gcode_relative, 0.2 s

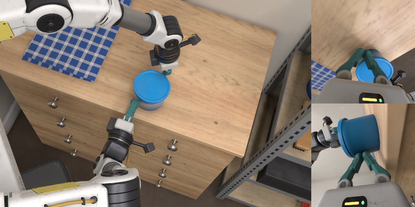R 479 40 42, 71 71 0, 1 0 -100, 0. L 603 94 72, 8 -2 -100, -23 -97 0, 0. Camera 275 -356 1078, 23 33 -91, 90 -43 7

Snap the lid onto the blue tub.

T2 G91 G1 X-3.0 Y-1.6 Z0.8 A0.0 B0.0 C0.0 S0.5
